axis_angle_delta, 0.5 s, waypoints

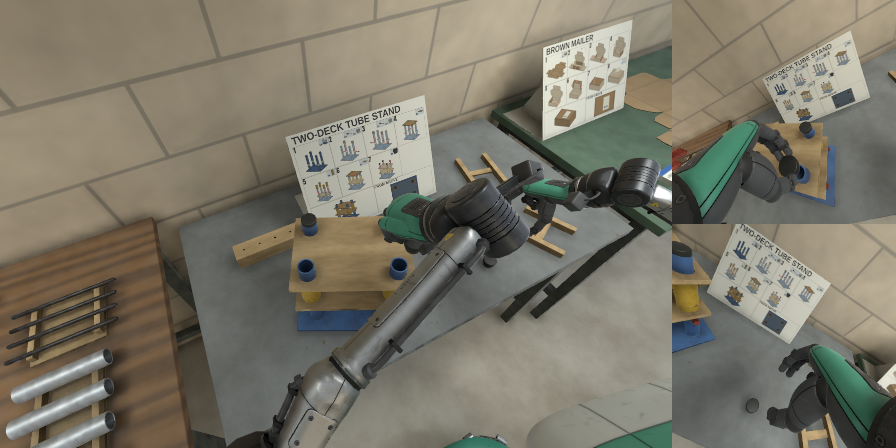R 545 -304 192, 0 14 -99, 100 0 0, 54, tips 14 12 124, 24 81 126, 7 81 126, -10 40 66, -22 40 59. L 537 2 326, 2 -14 -99, -98 -17 0, 25, tips 14 -25 124, 24 -65 126, 6 -65 125, -10 -43 56, -22 -42 51. Base. Camera 308 238 770, 57 -24 -79, -43 -90 -4

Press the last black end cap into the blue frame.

right position: 0.0 0.1 0.0; gripper: 5.4; thumb: 0.0 0.0 0.0; index: 0.0 0.0 0.0; middle: 0.0 0.0 0.0; ring: 0.0 0.0 -0.1; little: 0.1 0.0 -0.1
left position: 0.1 0.1 -0.1; rotation: -0.73 -0.64 -0.24 0.4; gripper: 1.0; thumb: 0.2 -1.9 -0.5; index: -0.2 1.0 -0.3; middle: 0.0 0.9 -0.4; ring: 0.1 0.1 0.1; little: 0.0 0.0 0.0
